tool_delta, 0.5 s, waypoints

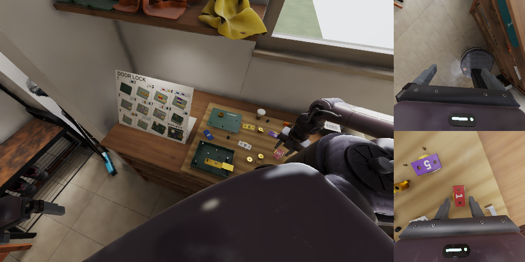R 413 638 325, 0 100 0, 69 0 -72, 45. L -410 433 14, 0 100 0, 86 0 50, 110. Base. Head -30 56. Camera 698, 0 83 56, 100 0 0

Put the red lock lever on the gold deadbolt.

R499498527500500498500 L500500500500500500500 B500500500 E500500
